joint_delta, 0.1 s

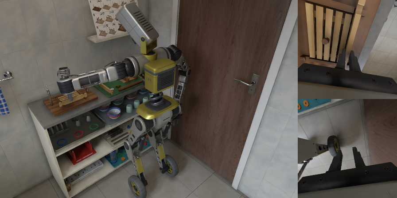R joints 16 45 -112 70 0 -23 106, 81 -330 466, 0 0 -100, 0 -100 0, 30. L joints 69 81 -80 102 85 -80 -68, 384 433 886, 0 0 -100, -100 -3 0, 11. Torso joints 410. Base. Camera -987 820 1743, 65 -52 -55, -62 -78 0

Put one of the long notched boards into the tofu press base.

L494498497498497508500490 B500500500
